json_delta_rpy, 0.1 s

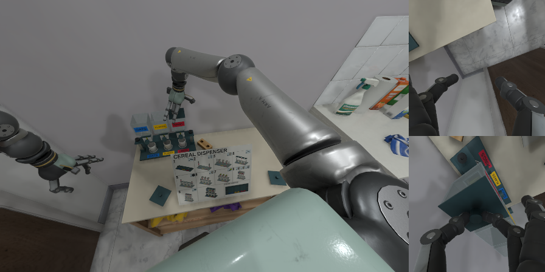R 759 -148 325, 17 18 -97, -74 68 0, 15, tips 0 -19 144, 23 77 145, 0 14 146, -23 89 140. L 555 333 276, 0 0 -100, -74 68 0, 60, tips 0 40 145, 23 -103 129, 0 -38 147, -23 -102 129. Base. Head -25 48. Camera 127 -31 809, 60 -28 -75, -42 -91 0

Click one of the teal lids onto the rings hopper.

{"right": {"position": {"x": 0.0, "y": 0.1, "z": 1.8}, "grip": 0.00}, "left": {"grip": 0.49}}
